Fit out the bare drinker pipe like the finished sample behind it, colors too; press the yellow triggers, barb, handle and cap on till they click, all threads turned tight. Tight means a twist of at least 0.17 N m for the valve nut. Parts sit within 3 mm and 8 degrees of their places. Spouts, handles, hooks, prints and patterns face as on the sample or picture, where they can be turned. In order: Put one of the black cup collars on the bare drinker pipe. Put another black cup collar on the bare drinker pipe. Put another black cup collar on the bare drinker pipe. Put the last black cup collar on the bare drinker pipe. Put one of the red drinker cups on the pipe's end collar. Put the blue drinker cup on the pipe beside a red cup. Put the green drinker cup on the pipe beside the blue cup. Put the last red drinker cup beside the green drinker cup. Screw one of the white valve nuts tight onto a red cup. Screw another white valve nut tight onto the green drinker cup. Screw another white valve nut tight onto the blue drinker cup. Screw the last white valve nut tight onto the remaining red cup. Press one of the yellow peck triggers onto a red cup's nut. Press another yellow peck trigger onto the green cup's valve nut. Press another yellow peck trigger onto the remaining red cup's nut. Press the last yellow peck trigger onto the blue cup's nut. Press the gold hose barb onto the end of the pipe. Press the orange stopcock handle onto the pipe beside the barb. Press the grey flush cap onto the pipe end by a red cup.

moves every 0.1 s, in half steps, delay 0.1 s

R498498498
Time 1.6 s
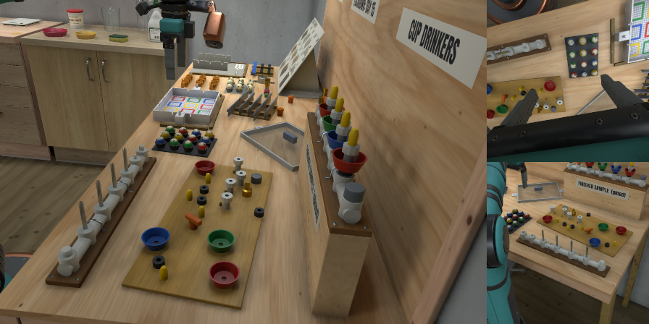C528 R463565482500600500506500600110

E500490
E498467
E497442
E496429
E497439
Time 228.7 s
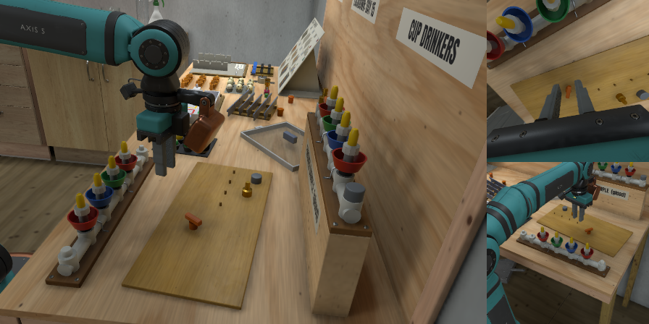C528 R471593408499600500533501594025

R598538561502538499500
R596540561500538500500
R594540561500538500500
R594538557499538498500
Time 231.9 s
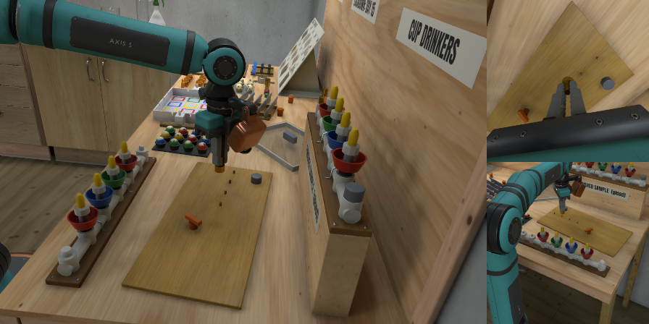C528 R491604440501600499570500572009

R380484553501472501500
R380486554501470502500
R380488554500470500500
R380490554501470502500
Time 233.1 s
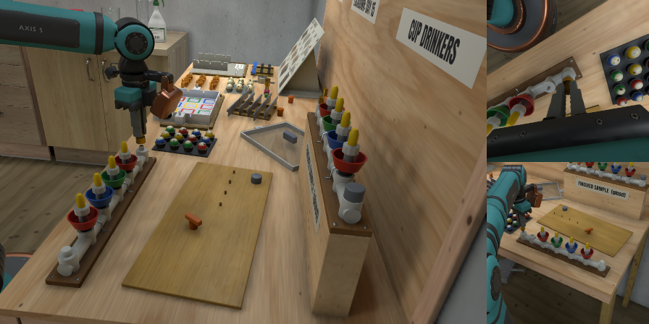C528 R442601463500600500533500594009

hold
R500506500
R503516501
R503522501
R500524500
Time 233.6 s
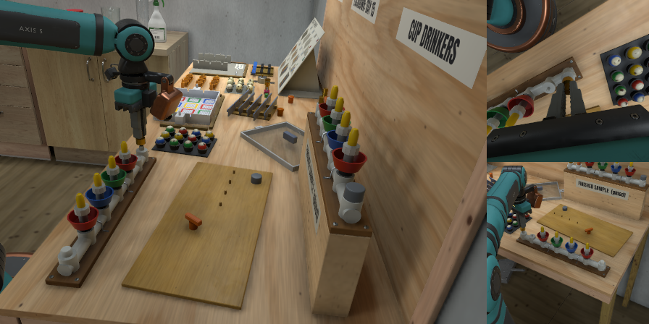C528 R442602463500600500533500594009

R497522499
R499524498
R497522499
R500526500
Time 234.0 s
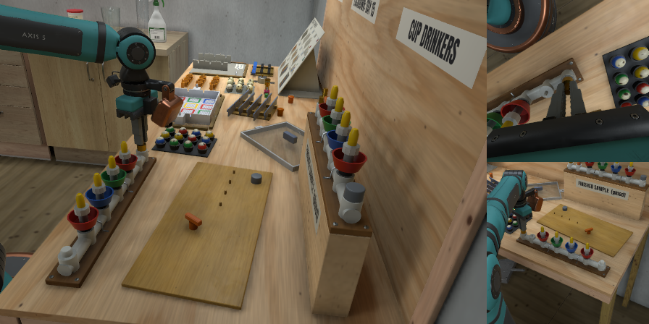C528 R442606463500600500533500594009

R500534500
R500542500
R500544500
hold
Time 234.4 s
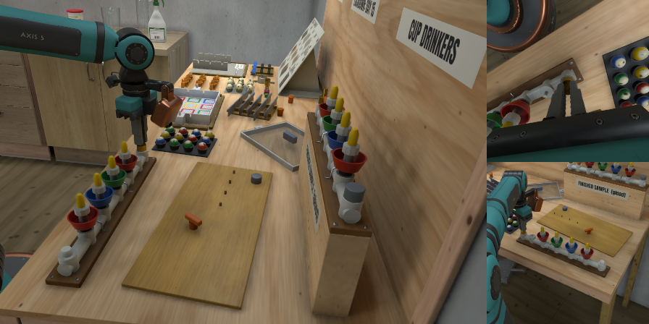C528 R442606463501600500533499594009

hold
R500532500
R500520500
R500506500
R500496500
R500494500
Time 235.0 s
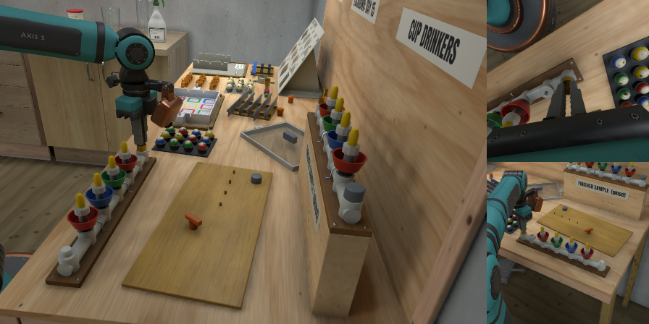C528 R442606463500600500533500594009

hold
hold
R500494500500500500513
hold
hold
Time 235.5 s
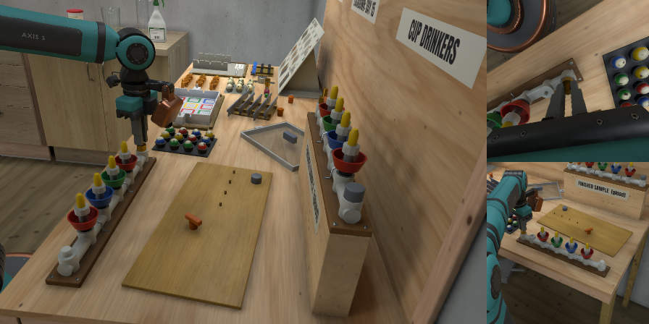C528 R442606463500600500533500594022

hold
R497494499
R504482499
R516470492500502500500
R544468470
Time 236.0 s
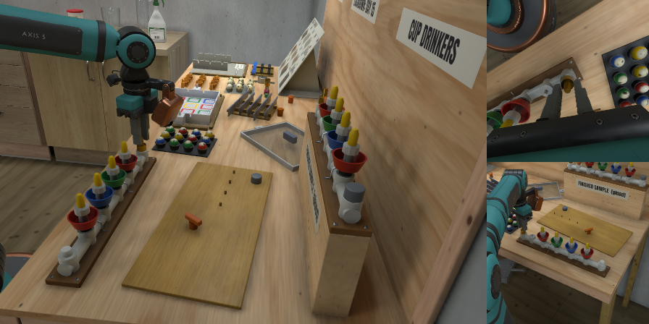C528 R443605463500600500533500594022

R569476444500506500500
R581488418500510500500
R577498401499514498504
R568506389499516498500
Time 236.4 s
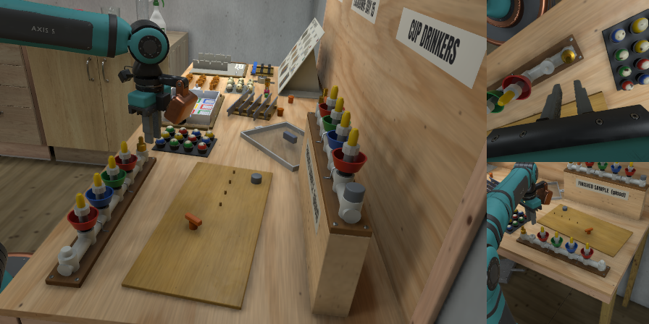C528 R454601455500600501537500593022

R562510383497518499500
R559514382497520499500
R558516381497520499500
R555518381499520498500
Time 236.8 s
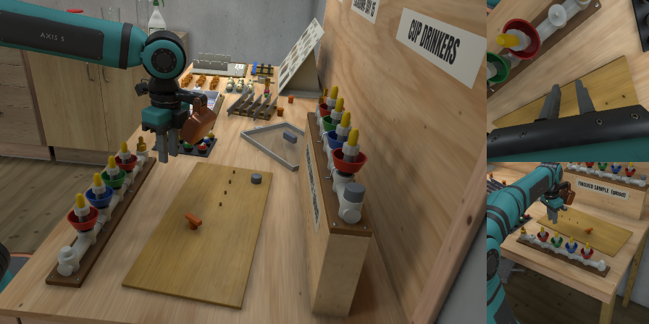C528 R466602434500600500547500588026

R555520382500520500500
R553520383499520498500
R552518389497518499500
R542514410497514500500
